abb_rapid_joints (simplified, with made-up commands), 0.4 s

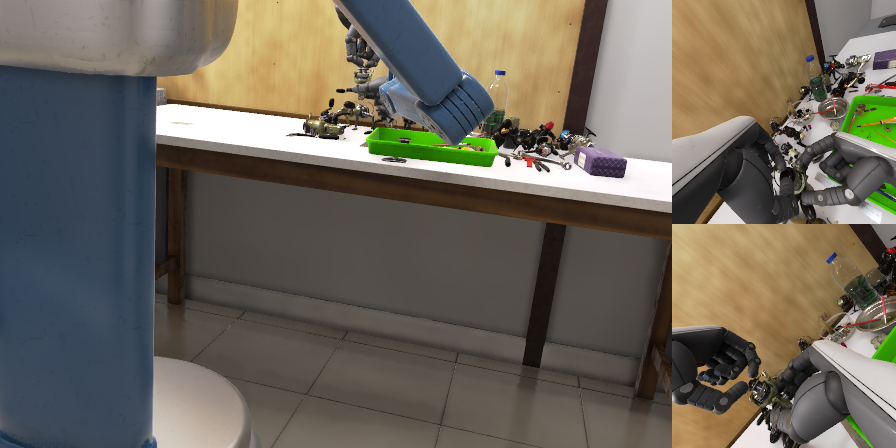R joints 28 41 -37 90 16 -11 122, 901 -222 892, 51 85 -11, 85 -52 -9, 23, tips 20 43 176, 33 87 178, 8 88 177, -15 61 79, -31 59 72. L joints 84 -4 -83 46 74 -59 25, 916 -210 952, -13 -5 -99, -88 47 9, 5, tips 25 -46 155, 25 -83 157, 9 -63 107, -14 -58 95, -30 -56 85. Torso joints 348. Camera -987 -666 1040, 93 24 -28, 27 -96 8
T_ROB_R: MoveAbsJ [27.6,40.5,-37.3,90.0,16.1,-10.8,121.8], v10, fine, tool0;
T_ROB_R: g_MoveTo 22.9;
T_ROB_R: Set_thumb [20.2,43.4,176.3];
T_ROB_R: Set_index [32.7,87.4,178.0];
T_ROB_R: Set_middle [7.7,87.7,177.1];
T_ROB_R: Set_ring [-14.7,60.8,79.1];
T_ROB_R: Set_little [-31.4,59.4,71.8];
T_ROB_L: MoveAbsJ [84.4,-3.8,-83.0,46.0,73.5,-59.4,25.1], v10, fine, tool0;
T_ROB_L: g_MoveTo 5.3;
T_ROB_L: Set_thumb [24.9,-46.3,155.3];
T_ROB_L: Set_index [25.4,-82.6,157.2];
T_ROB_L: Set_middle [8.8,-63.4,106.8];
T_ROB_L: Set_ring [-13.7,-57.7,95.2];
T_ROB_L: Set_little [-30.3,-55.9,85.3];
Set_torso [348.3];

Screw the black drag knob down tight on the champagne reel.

T_ROB_R: MoveAbsJ [27.6,40.5,-37.2,90.0,16.1,-10.7,121.8], v10, fine, tool0;
T_ROB_R: g_MoveTo 7.7;
T_ROB_R: Set_thumb [25.0,77.2,164.4];
T_ROB_R: Set_index [29.8,66.4,170.1];
T_ROB_R: Set_middle [7.6,73.6,171.1];
T_ROB_R: Set_ring [-15.1,61.3,78.7];
T_ROB_R: Set_little [-30.4,58.7,72.1];
T_ROB_L: g_MoveTo 0.0;
T_ROB_L: Set_thumb [18.0,-54.6,153.7];
T_ROB_L: Set_index [32.4,-75.1,155.5];
T_ROB_L: Set_middle [8.5,-62.8,106.4];
T_ROB_L: Set_ring [-13.7,-57.7,95.4];
T_ROB_L: Set_little [-30.0,-55.9,85.3];
